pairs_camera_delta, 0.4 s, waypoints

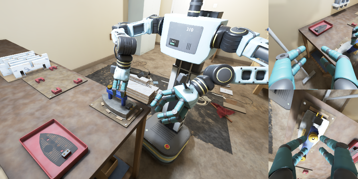R -69 8 631, -17 80 57, -15 55 -82, 32, tips 18 -24 131, 19 24 132, -19 24 131, -19 -24 131. L 88 77 447, -82 57 12, -27 -56 78, 39, tips 19 28 131, 19 -28 131, -19 -28 131, -19 28 131. Base. Camera 491, 5 -82 -57

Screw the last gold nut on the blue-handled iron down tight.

R: position x=-1 y=+1 z=-1 rotation rx=+0.0 ry=-2.2 rz=-1.9 grip=-8 thumb thumb_x=+0 thumb_y=+5 thumb_z=+0 index index_x=+0 index_y=-6 index_z=-1 middle middle_x=+0 middle_y=-5 middle_z=+0 ring ring_x=+0 ring_y=+5 ring_z=+0 | L: position x=+0 y=+0 z=+0 grip=-1 index index_x=+0 index_y=+0 index_z=+0 middle middle_x=+0 middle_y=+0 middle_z=+0 ring ring_x=+0 ring_y=+0 ring_z=+0 | base forward=+0 left=+0 turn_left=+0.0
